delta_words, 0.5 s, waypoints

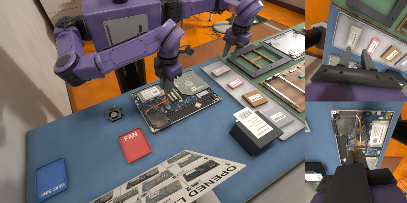R 36 452 433, 0 100 0, -63 0 78, 16. L 345 468 636, 0 100 0, 64 0 -77, 34. Base. Camera 1390, -3 78 62, 100 4 0

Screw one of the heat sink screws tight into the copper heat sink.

R down 4 close 16 B500500500
